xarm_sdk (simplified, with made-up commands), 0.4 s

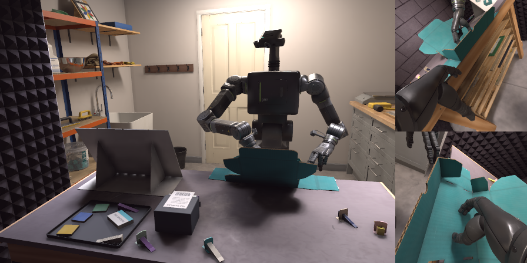R 507 -8 917, 0 0 -100, 33 94 0, 55, tips 13 12 124, 23 81 125, 6 82 125, -10 41 65, -21 39 58. L 336 222 895, 22 -14 -96, -82 51 -26, 96, tips 15 12 123, 24 -106 124, 6 -106 125, -10 -40 66, -21 -39 60. Base. Camera 1678 75 1414, -92 -30 -24, -30 95 -4
right.set_servo_cartesian([506.8, -8.3, 917.1, 180.0, 0.3, 160.5])
right.set_gripper_position(486)
right.move_thumb(13.2, 11.6, 124.2)
right.move_index(23.0, 81.2, 125.1)
right.move_middle(6.3, 81.8, 124.7)
right.move_ring(-9.6, 40.6, 64.8)
right.move_little(-20.9, 39.4, 58.4)
left.set_servo_cartesian([336.2, 221.9, 894.8, -164.8, -0.1, -122.3])
left.set_gripper_position(850)
left.move_thumb(15.1, 12.5, 122.8)
left.move_index(24.1, -105.9, 123.8)
left.move_middle(6.4, -106.5, 125.2)
left.move_ring(-9.9, -39.8, 66.2)
left.move_little(-21.3, -39.0, 59.5)
base.move(0.0, 0.0, 0.0)

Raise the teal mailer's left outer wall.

right.set_servo_cartesian([503.3, -10.4, 903.2, 180.0, 0.0, 160.7])
right.set_gripper_position(490)
right.move_thumb(14.9, 11.7, 124.7)
right.move_index(23.6, 82.5, 125.3)
right.move_middle(6.3, 81.9, 124.8)
right.move_ring(-9.7, 40.6, 63.9)
right.move_little(-20.6, 39.4, 58.5)
left.set_servo_cartesian([318.0, 218.1, 855.6, -160.2, -0.1, -114.2])
left.move_thumb(16.0, 12.8, 123.2)
left.move_index(24.2, -106.0, 123.8)
left.move_middle(5.9, -106.5, 125.8)
left.move_ring(-10.1, -40.1, 66.2)
left.move_little(-20.6, -38.9, 59.8)
